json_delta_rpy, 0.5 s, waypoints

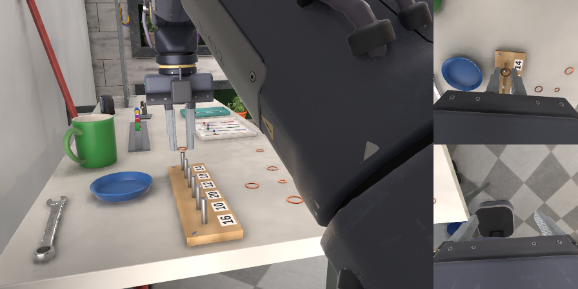R 476 -172 978, 0 0 -100, 0 -100 0, 110. L 630 259 864, 0 0 -100, 0 -100 0, 19. Camera 44 326 1030, 94 -21 -28, -22 -97 -2

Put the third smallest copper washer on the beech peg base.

{"right": {"position": {"x": 0.0, "y": 0.1, "z": -0.1}}, "left": {"position": {"x": 0.5, "y": -1.2, "z": -9.6}, "grip": 0.14}}
